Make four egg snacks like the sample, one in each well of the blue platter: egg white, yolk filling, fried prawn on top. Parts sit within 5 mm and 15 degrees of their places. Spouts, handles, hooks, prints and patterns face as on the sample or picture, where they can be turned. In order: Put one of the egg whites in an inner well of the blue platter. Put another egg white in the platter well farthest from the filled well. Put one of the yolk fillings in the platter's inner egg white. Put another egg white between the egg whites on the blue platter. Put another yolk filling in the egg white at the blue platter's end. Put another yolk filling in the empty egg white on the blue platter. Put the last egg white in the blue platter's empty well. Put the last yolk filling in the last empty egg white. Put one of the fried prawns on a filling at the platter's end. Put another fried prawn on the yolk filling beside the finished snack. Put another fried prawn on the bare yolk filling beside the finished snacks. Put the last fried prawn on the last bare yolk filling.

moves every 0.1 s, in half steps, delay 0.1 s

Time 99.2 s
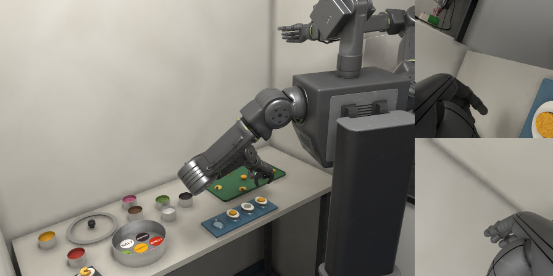C524 R567557615406502534533525591080t513490603i518589604m503590605r489590602l476588586e674553578 L545699577492595529404500473022t512485604i513437605m505464562r492466555l482467550e483645498

L547496628504494500500
L547498628505494502500
L547498628
L547498628504494503500
L546498627
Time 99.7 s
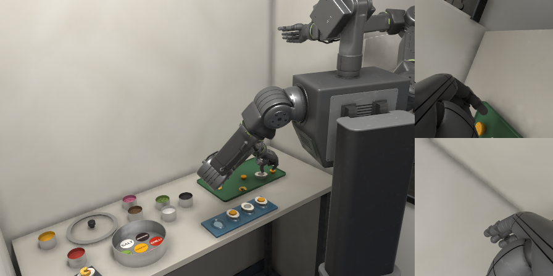C524 R567557615406502534533525591080t513490603i518589604m503590605r489590602l476588586e674553578 L554699603490595530405500470022t512485604i513436605m505464562r492466555l482467550e497654519

L542504618504494500500
L538514606
L531528583504496500500
L522540558
L512544534504496503500
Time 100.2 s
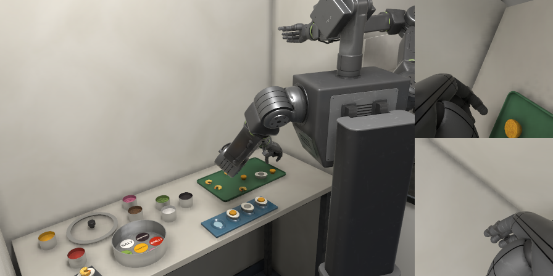C524 R567557615406502534533525591080t513490603i518589604m503590605r489590602l476588586e674553578 L562702625489594531406500467022t512485604i513436605m505464562r492466555l482467550e511653538

L504542513
L500532504
hold
hold
hold
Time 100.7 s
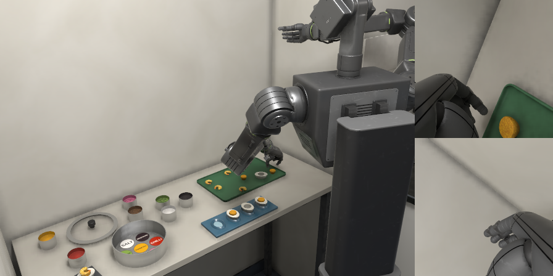C524 R567557615406502534533525591080t513490603i518589604m503590605r489590602l476588586e674553578 L563708628488594532406499465022t512485604i513436605m505464562r492466555l482467550e517654541

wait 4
L498498496
hold
L498498496
hold
hold
L501512497502500499500
L502524499
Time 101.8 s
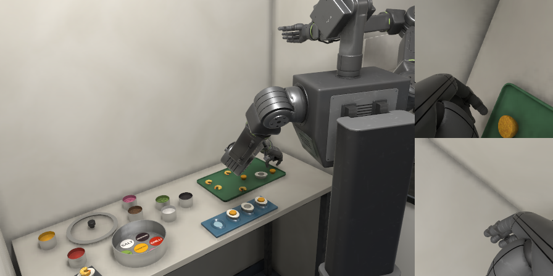C524 R567557615406502534533525591080t513490603i518589604m503590605r489590602l476588586e674553578 L562709628488594532406499465022t512485604i513436605m505464562r492466555l482467550e517654541

L502532499
L501530497t500497500i500502500
L501522497t500495500i500505500
L501514497
Lt500496500i500505500
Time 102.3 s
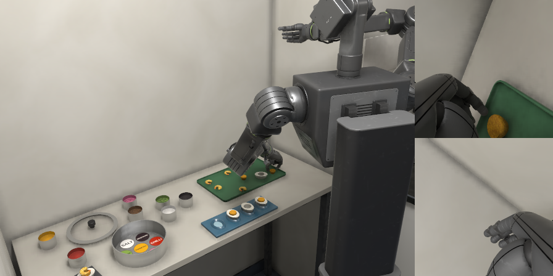C524 R567557615406502534533525591080t513490603i518589604m503590605r489590602l476588586e674553578 L563714628488594533406500465019t512483604i513438605m505464562r492466555l482467550e519654541

Lt500497500i500505500
hold
Lt500501500i500501500
Lt500497500i500504499m500500499r500500499l500500499
Lm500500498r500500498l500500498
L499492498t501495499m500500497
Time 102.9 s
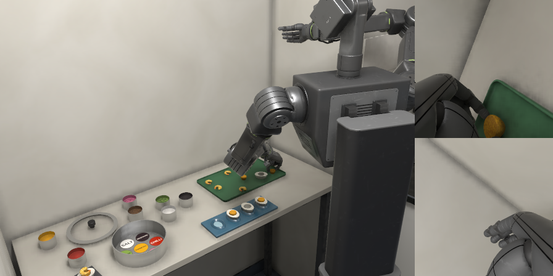C524 R567557615406502534533525591080t513490603i518589604m503590605r489590602l476588586e674553578 L563715629488594533406500465014t512480604i513443605m505464562r492466555l482467550e519655541

L501476497t501495499i501504499r500500498l501500498
L499454494m500500498
L496430487502498499500t500496499m500500498r500499498l500499498
L485420465500496500500
L468426435500494500500
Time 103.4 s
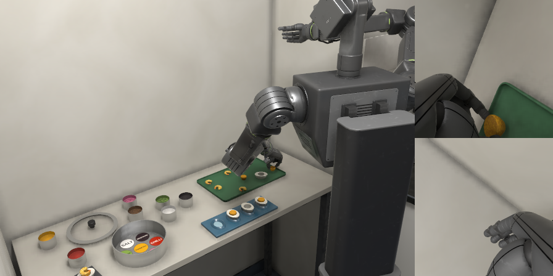C524 R567557615406502534533525591080t513490603i518589604m503590605r489590602l476588586e674553578 L563709628488594533406500465012t513479604i513444605m506463558r492466552l482467547e517654540

L454444407500494500500
L444466385500494500500
L440484373500494500500e424504386
L439494370499492498500
L440500367499492498500
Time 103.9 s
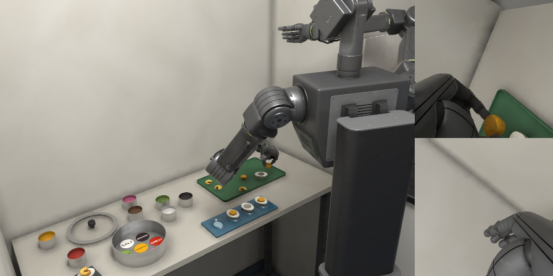C524 R567557615406502533533525591080t513490603i518589604m503590605r489590602l476588586e674553578 L554699611486593533408500461012t513478604i513444605m506464558r492466551l482466546e502655525

L438500368
L438502368498494501500
L439502370498494501500
L440502369498492501500
L441500371
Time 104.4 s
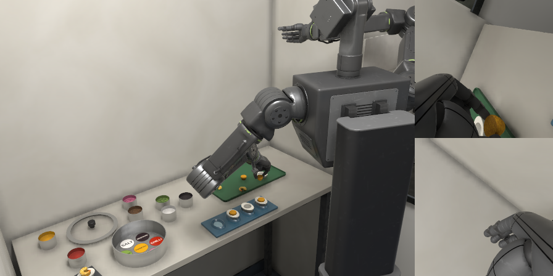C524 R567557615406502533533525591080t513490603i518589604m503590605r489590602l476588586e674553578 L542699585485593532410501457012t513478604i513444605m506464558r492466551l482466546e488649500

L444502376500494500500
L447504388500494500500
L457510403
L466518421498496501500
L476524443
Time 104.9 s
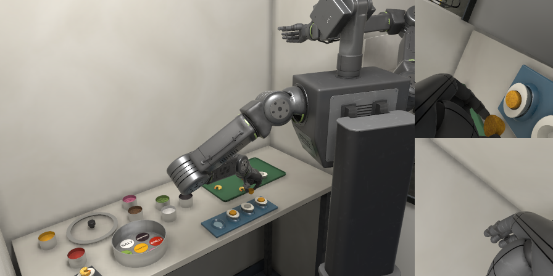C524 R567557615406502533533525591080t513490603i518589604m503590605r489590602l476588586e674553578 L530699562484593532412501452012t513478604i513444605m506464558r492466551l482466546e477632481

L485528465498498501500
L493524481500498500500
L498516492
hold
hold
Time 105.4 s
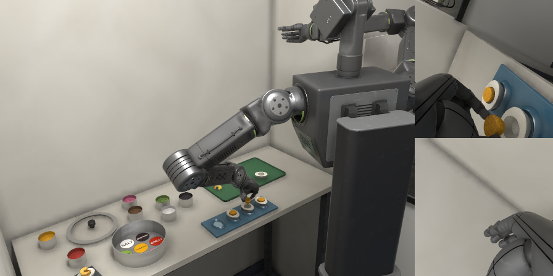C524 R567557615406502534533525591080t513490603i518589604m503590605r489590602l476588586e674553578 L527704554483594531413501451012t513478604i513444605m506464558r492466551l482466546e476628477

hold
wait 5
L502510499
L502522499498500501500
L502528499
L502526499t500497500i500503500
